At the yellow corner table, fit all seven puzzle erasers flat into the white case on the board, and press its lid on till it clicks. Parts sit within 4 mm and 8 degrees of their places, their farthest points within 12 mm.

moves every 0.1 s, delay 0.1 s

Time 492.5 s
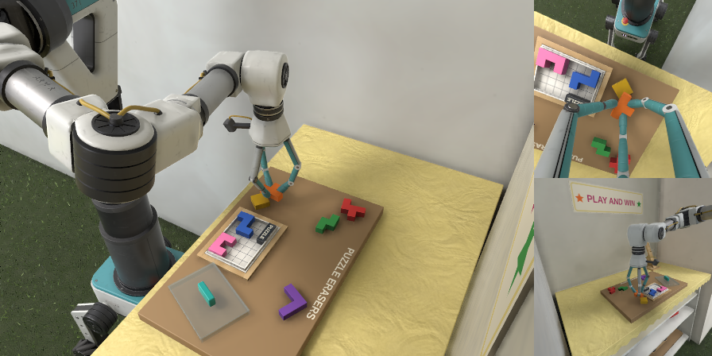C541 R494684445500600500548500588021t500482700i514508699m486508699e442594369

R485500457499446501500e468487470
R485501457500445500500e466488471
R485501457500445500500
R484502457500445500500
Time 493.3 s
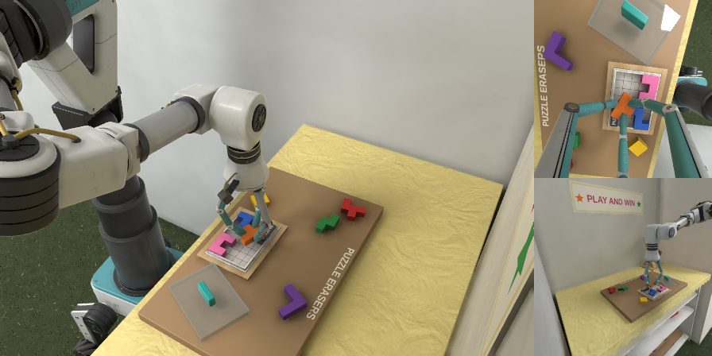C541 R483685416500600500431500573021t500482700i514508700m487508699e419588353

R493502482499475500500e484495492
R496500490
R498500496500493500500
hold
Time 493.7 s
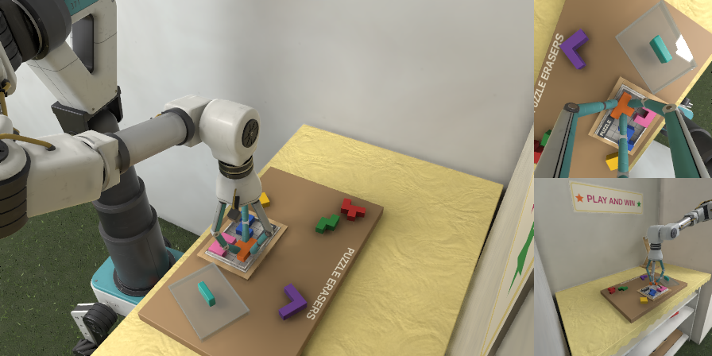C541 R480686409500600500414500551021t500482700i514508700m487508699e416587351

hold
hold
R500501502500501500500m503496499
R500505503500502500500i495495498m502496499
R499508503t500506498
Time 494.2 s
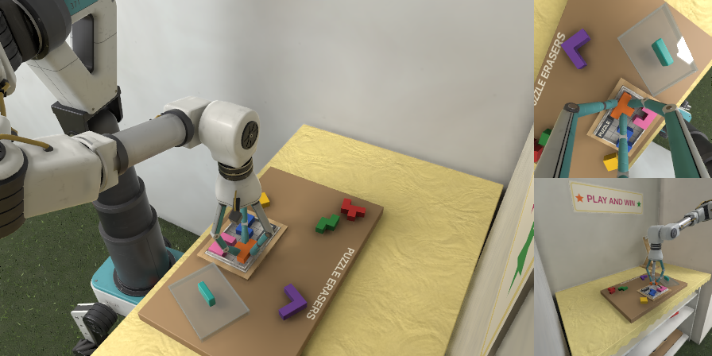C541 R480687409500600500414500551021t500482700i514508700m486508699e416587351

R499509502
R500507500i496496499
R500504499
Rt500505499m502497500
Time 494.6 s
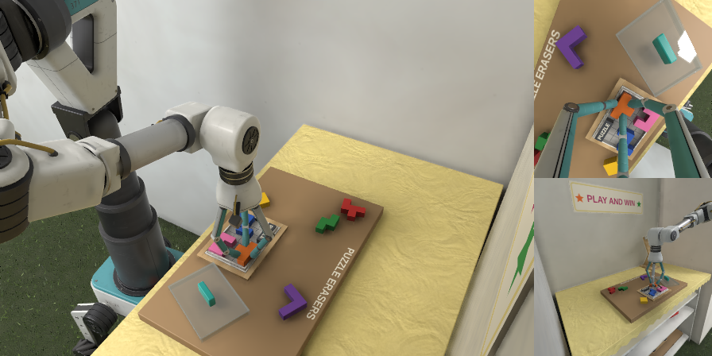C541 R480690409500600500414500552021t500482699i514509700m486508699e416589351

R500500500
Rm502497499
hold
hold
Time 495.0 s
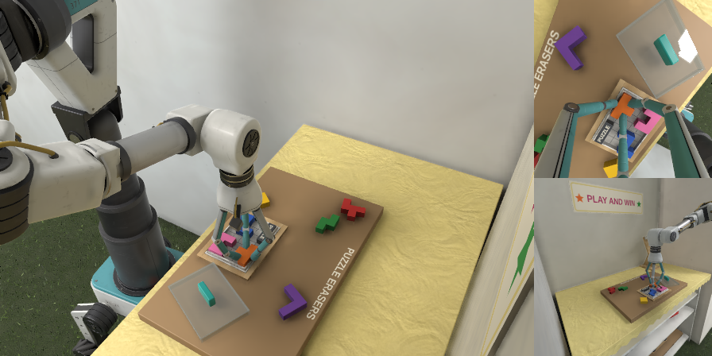C541 R481690409500600500414500552021t500482700i514509700m486508700e416589351

hold
Rt500504499i498497499m502498499
Rt500501500i499499500m501499500
R499500501t500499500i501500500m499500500
Rt500499500i501501500m498501500
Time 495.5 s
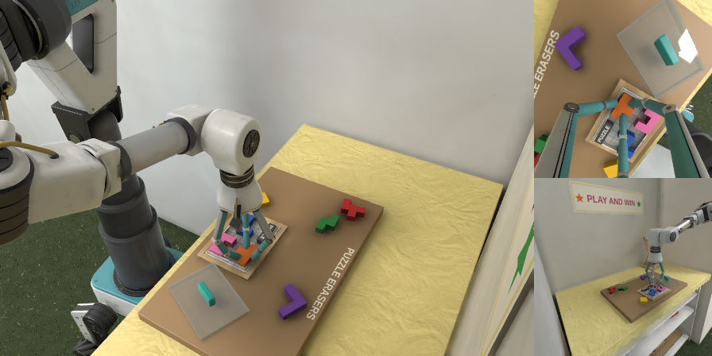C541 R481690409500600500414500552022t500481700i514509700m486509700e416589351

Rt500498500i502501500m498501500
Rt500498500i503501500m497501500
Rt500495500i506503500m495503500
Rt500497500
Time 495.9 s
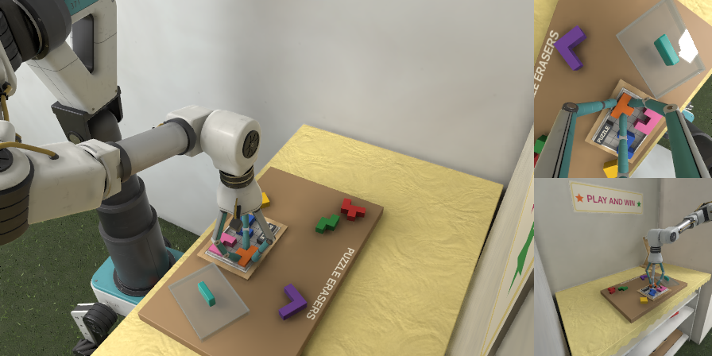C541 R481691409500600500414500552028t500478700i517510700m483510700e416589351

hold
R500497502t500499500m498501500
R500492502t500497500i503501500m497502500
R502487502
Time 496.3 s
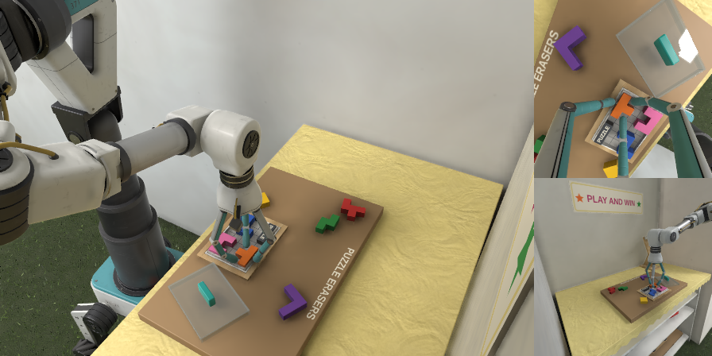C541 R481690409500600500414500552037t500475700i521513700m479512700e416589351

R507488505500501500500m498501500
R513492508500502500500i501501499
R523495514500504500500
R531496519500505500500
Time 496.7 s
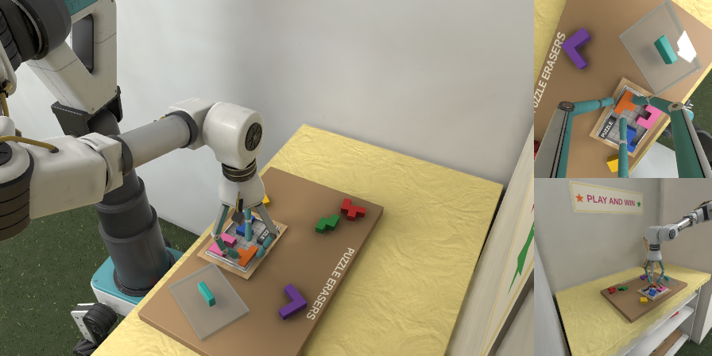C541 R484687410500600500415500553042t500473700i524514700m476514700e419588353

R541496524500507500500
R549497528500508500500e542500528
R554497531500509500500e546501534
R555498532499509500500e545502537
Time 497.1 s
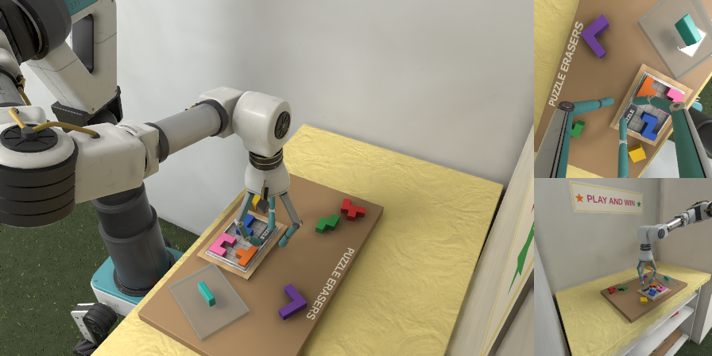C541 R498686418499600501420499560042t500473700i524514699m476514700e434588362

R555499532499509499500e542505539
R555501531500508499500e540507541
R555502531500508499500
R554503530500509499500
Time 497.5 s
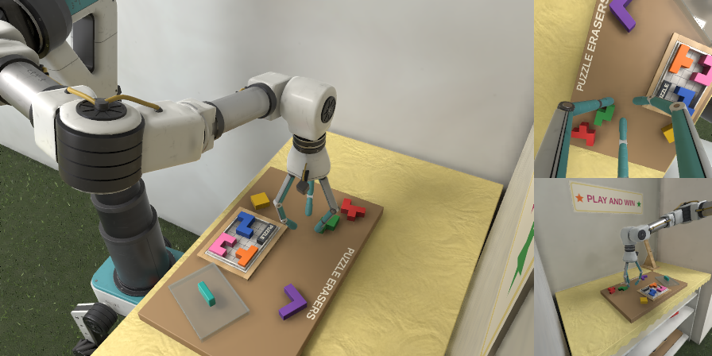C541 R518686428499600500426499568042t500473700i524514699m476514700e449590377

R548503528500508499500
R541504524500507499500
R531503519500505499500
R523502514500504499500
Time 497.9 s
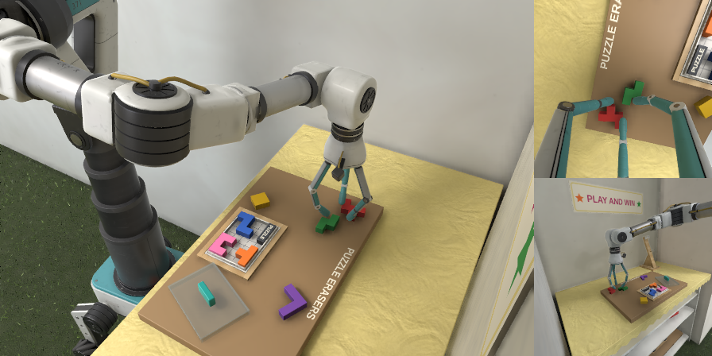C541 R535688436499600500433499574042t500473700i524514699m476514700e459593391

R513501508
hold
hold
hold
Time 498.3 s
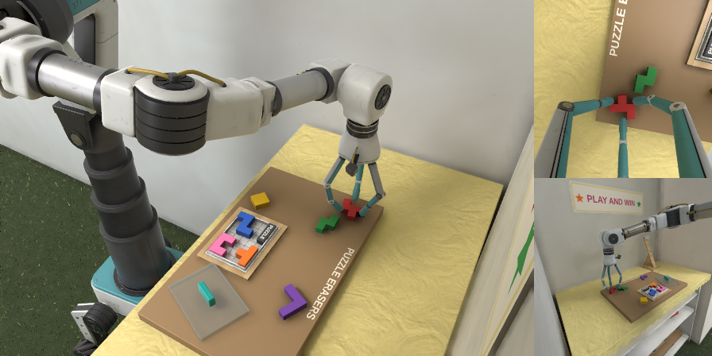C541 R539689439500600500435499576042t500473700i524514699m476514700e461594395

hold
hold
R500505501t500507499i496498500m505497499
R500510500
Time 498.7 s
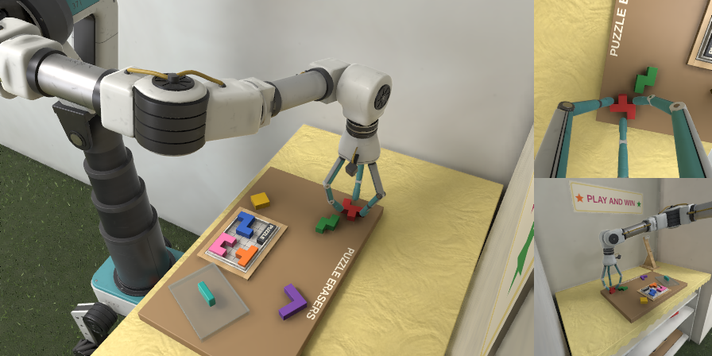C541 R539689439500600500435500576040t500475700i524514699m477513700e461595394

Rt500506500i496498500m504497500
R499505501t500504500i496498500m503498500
Rt500505500i496498500m503498500
Rt500505500i496498500m504498500
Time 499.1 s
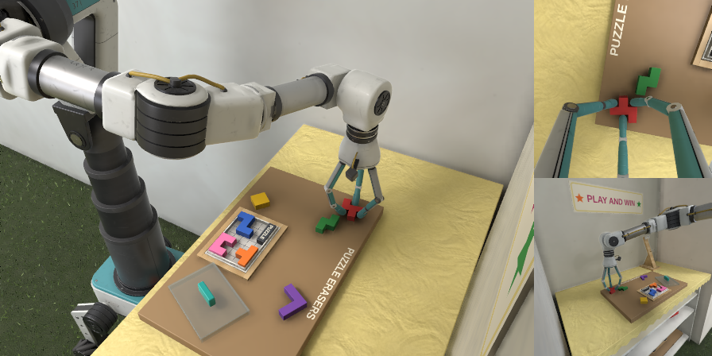C541 R539692439500600500435500576026t500482699i518511699m482510699e461596395

Rt500505500i496498500m504498500
Rt500499500i496497500m499500500
hold
Ri496497500
R500499501i495498500
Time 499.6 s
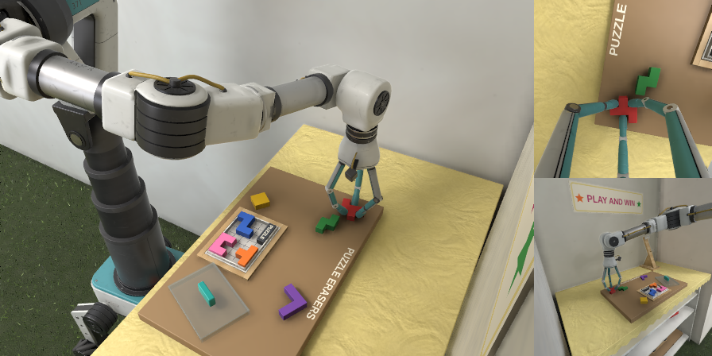C541 R539692439500600500435500576024t500483700i514508700m482510700e461596395

Rt500501500i499500500m501500500
Rt500505498i495497497m506497498
hold
Ri495496498
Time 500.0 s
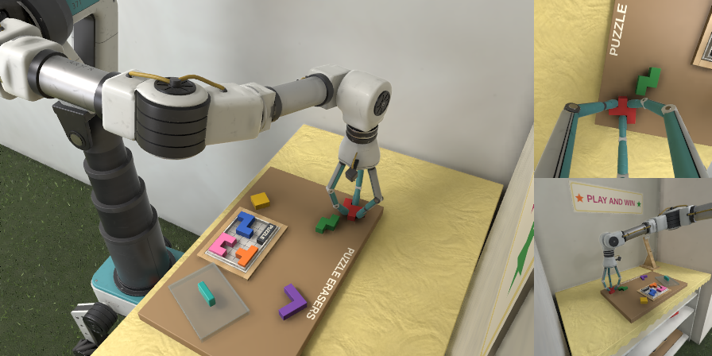C541 R540692439500600500435500576021t500484699i513508699m482510699e461596395

hold
hold
R499494501e501495501
R499489501
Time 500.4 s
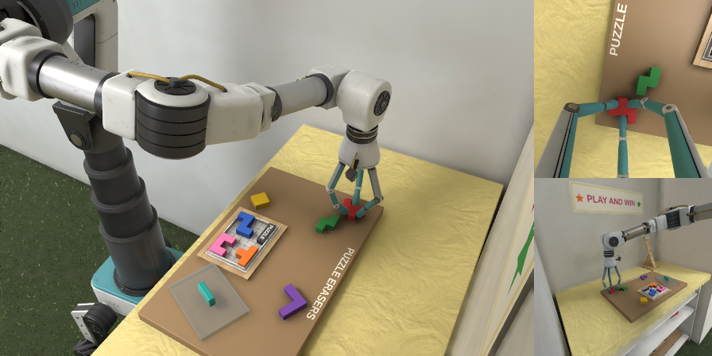C541 R540692439500600500435500576021t500484699i513507699m483510699e461596395

R498483501
R496481500499499500500
R490484497499495500500
R483489494500489500500
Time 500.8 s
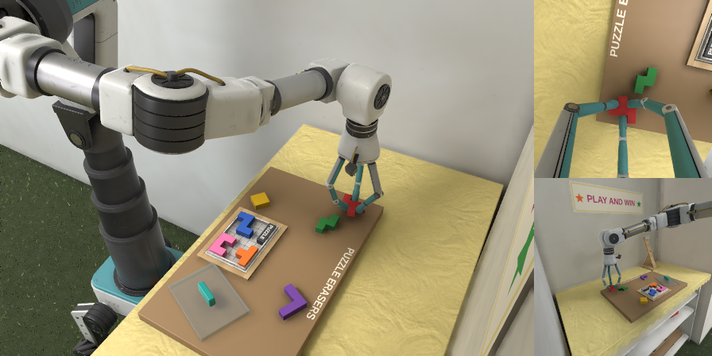C541 R539687438500600500434500576021t500484699i513507699m483510699e461592393

R473494490500481500500
R464495486500474500500
R452495481500466501500e473490459
R443495478500460501500e466489454
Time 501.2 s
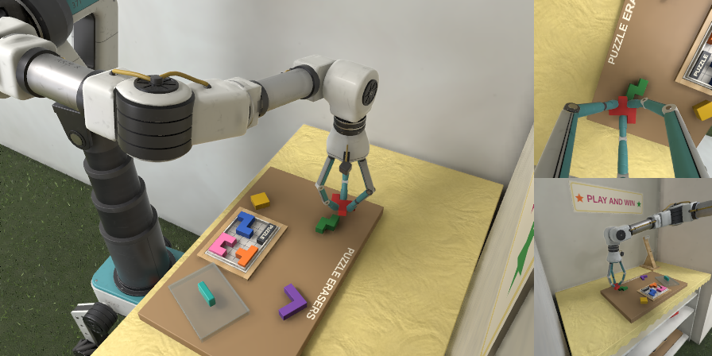C541 R529685435500600500419500558021t500484699i513507699m483510699e454590382

R438497476500456501500e463489454
R437499476500455500500
R437501476500455501500
R438502477500455501500
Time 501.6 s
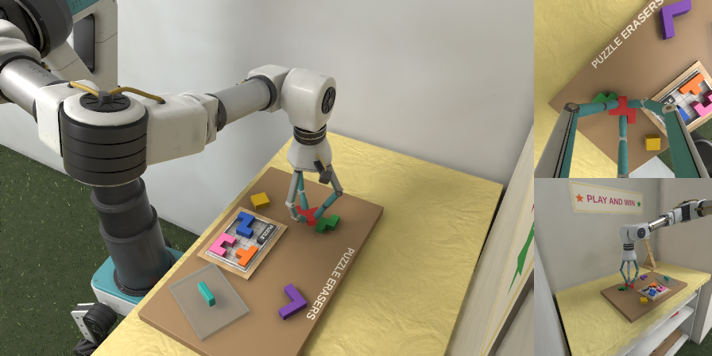C541 R508684427501600500401501510021t500484699i513507699m483510699e440587366

R443503479500459501500
R452503482500465500500e463495473
R463503486500473500500e471496481
R473502491500480501500
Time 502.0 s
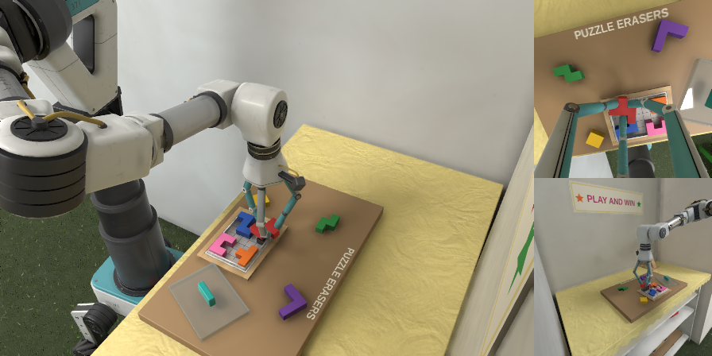C541 R489685419501600500407501464021t500484699i513507699m483510699e426585357

R484502495499488501500
R492501499
hold
hold
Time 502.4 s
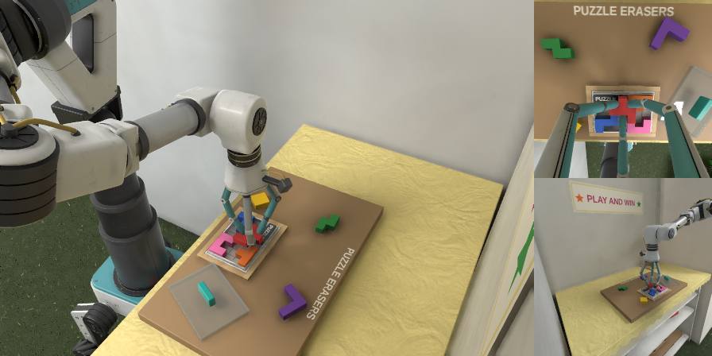C541 R484686417500600500413500451021t500484699i513507699m483510699e423585355

hold
R500499501
hold
R500500501t500503500i495498499m505498499
R499501501i496498499
R499503501m504498499
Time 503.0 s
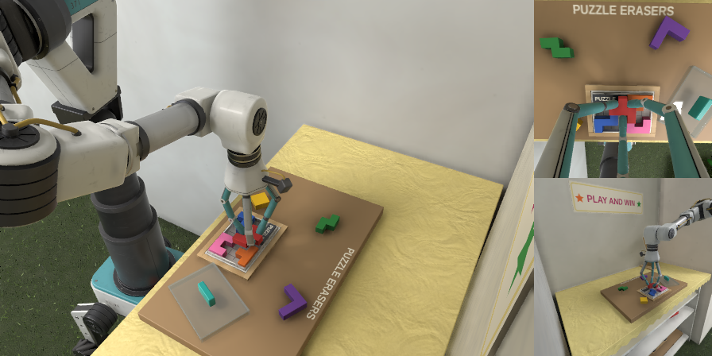C541 R484686417500600500413500451021t500484699i513508699m483510699e424585355

R499503501
R499503502
R499503502
hold
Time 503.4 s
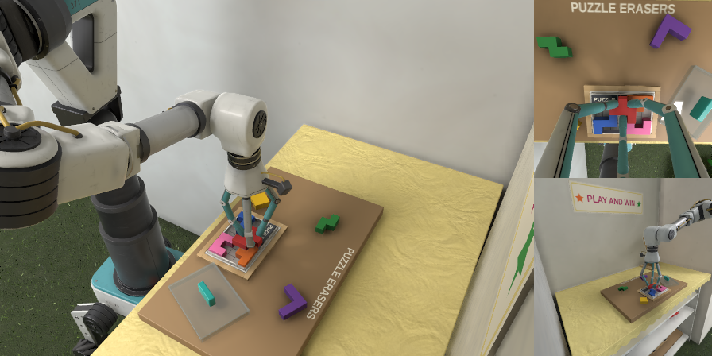C541 R484688417500600500413500451021t500484699i513508699m483510699e424586355

R500502500
hold
hold
hold
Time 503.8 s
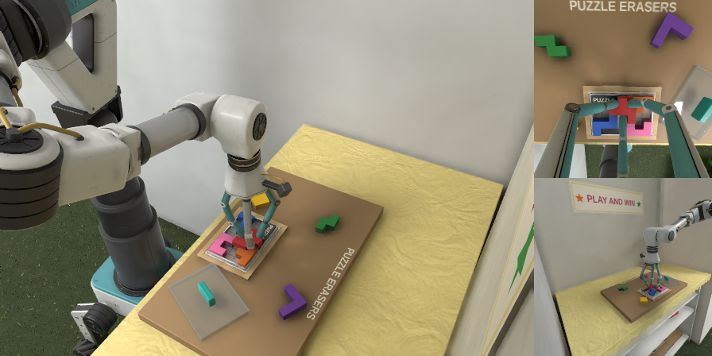C541 R484689417500600500413500451021t500484699i513508699m483510699e424587355

Rt500502499i497498499m503499499
R500500501t500501500i499499500m501500500
Rt500499500i501500500m499500500
Rt500499500i501501500m499501500
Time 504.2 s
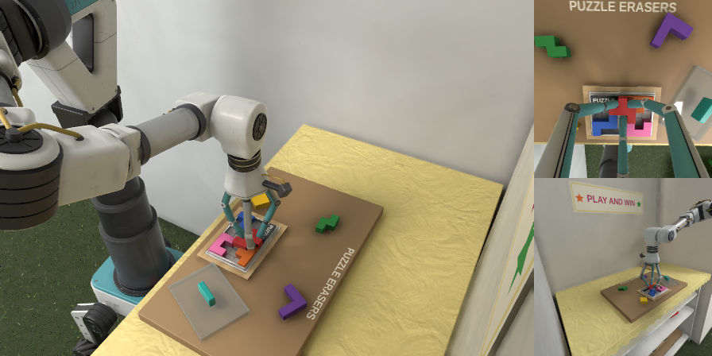C541 R484689417500600500413500451022t500483700i513508699m482510699e424587355

Rt500498500i502501500m499501500
Rt500497500i503502500m498501500
Rt500494500i508504501m496503500
Ri509505501
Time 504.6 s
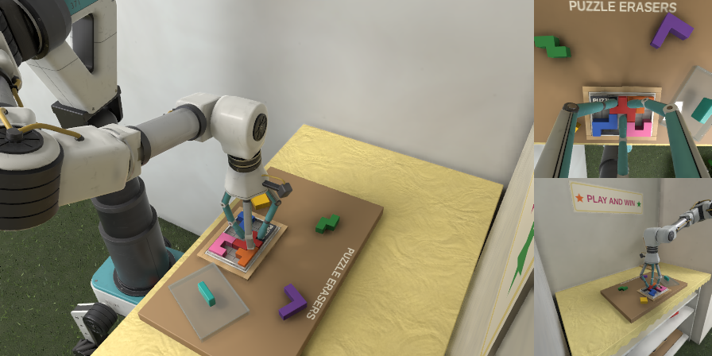C541 R484689417500600500413500451029t500479700i515509699m479512699e424587355

Ri509504501m499501500
Rt500498500i509504501
R500496500
R501493498500501500500i506503501
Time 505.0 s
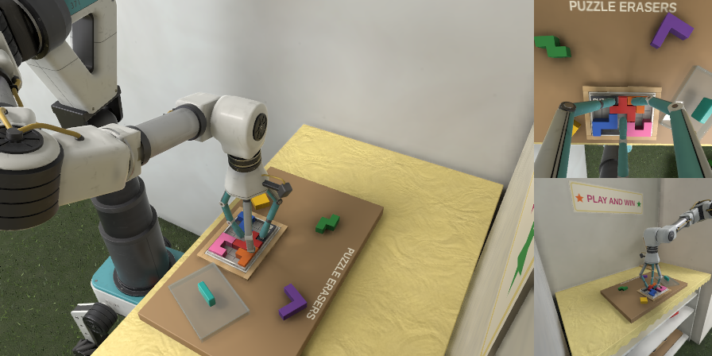C541 R484689417500600500413500451039t500475700i524513699m478513699e424587355

R504492495500507500500i502502501
R507494490500514500500i497499500
R511496484500525500500i496498500
R515496477500534500500i496498499
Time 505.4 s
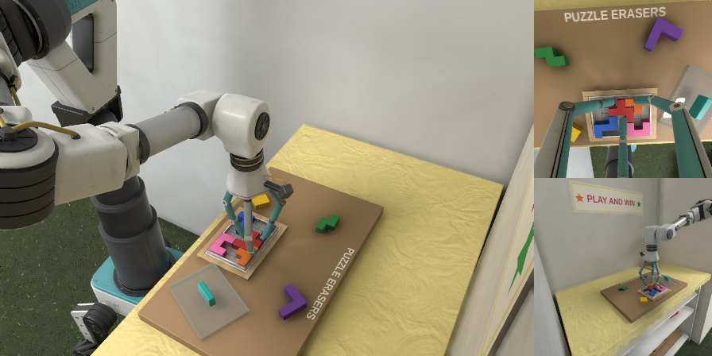C541 R486687414500600500407500464039t500475700i524514700m478513699e422586355

R519496470500544500500
R523496464500552499500e494501497
R525498461500557500500e493501496
R526499460500559500500e498502499
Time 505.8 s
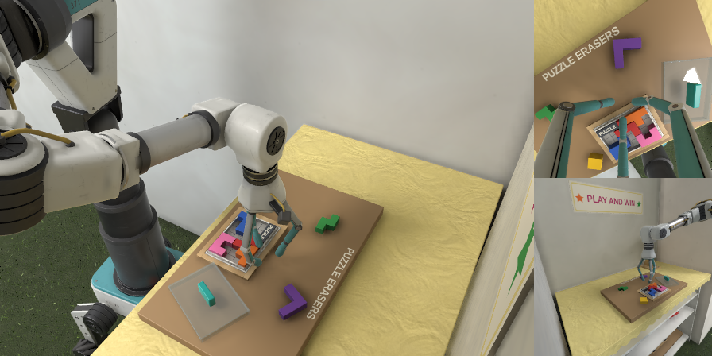C541 R493686402500600500402500521038t500475700i522513699m478513699e420587353

R526501460499560500500e500504500
R525503460499559500500e502505501
R523504465499553500500e503506502
R519504470500546500500e503506502
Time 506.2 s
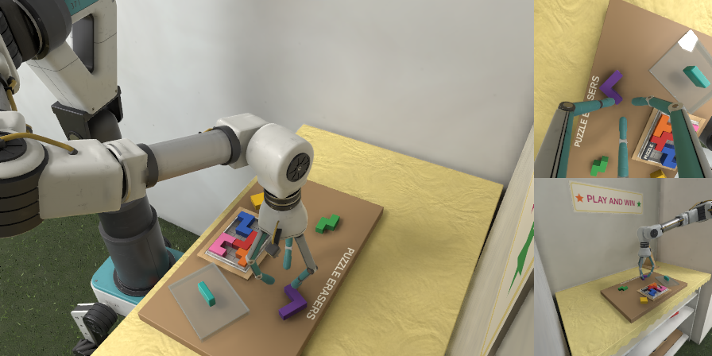C541 R502687388499600500438499579038t500475700i522513699m478513699e421588354

R515503477499535499500
R511503483499526499500
R506501491499515499500
hold
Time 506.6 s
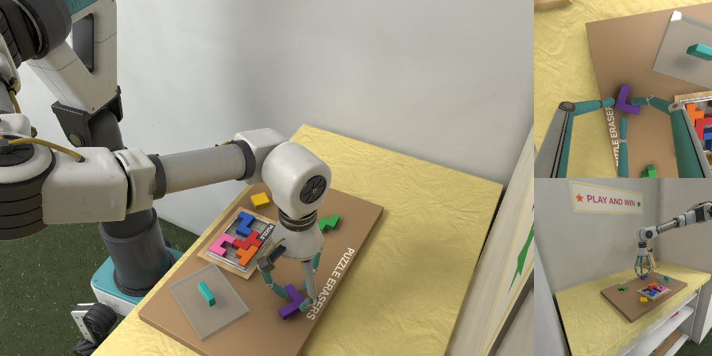C541 R506689380500600500470500595038t500475700i522513699m478513699e422589354

R500499500
hold
hold
R499505502t500505500i496498500m504497500
R499510502
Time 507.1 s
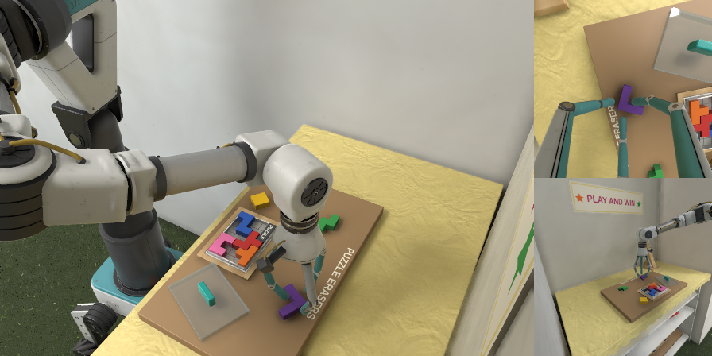C541 R506689380500600500471500596037t500475700i522513699m478513699e422590354

R499510502t500505500i496498500m504498500
Rt500505500i497498500m504498500
R500500502500500500500t500505500i497498500m504498500
Rt500505500i497498500m504498500
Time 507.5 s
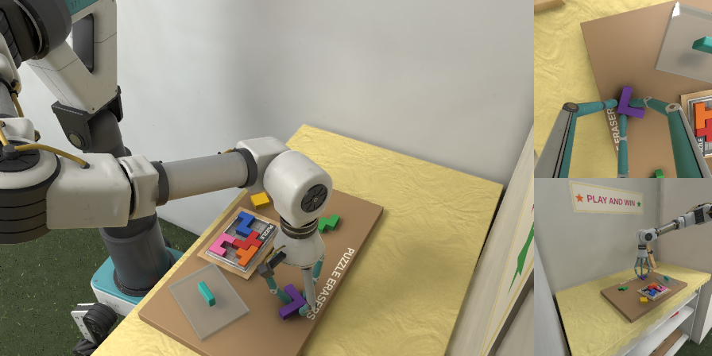C541 R506692380500600500471500596024t500483700i517510699m484509699e422591355

Rt500505500i497498500m504498500
Rt500501500i501500500m500499500
Rt500504498i495497498m505497498
Ri494496498m506496498
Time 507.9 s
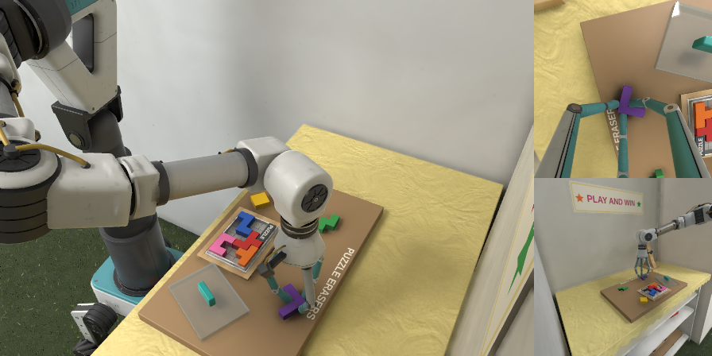C541 R506692380500600500471500596021t500485700i516510700m486509700e422591355

Rt500505498
Ri494496498
Rt500505499
hold
Rm506497498
hold
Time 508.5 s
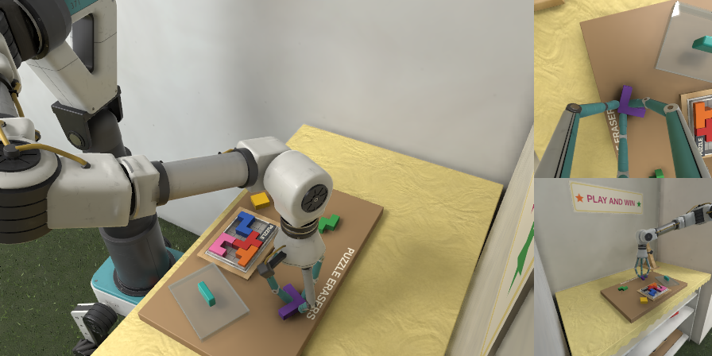C541 R506692380500600500471500596019t500486699i515509699m486508700e422591355

Ri493496498m506496498
R499498501
R499494501
R499489502
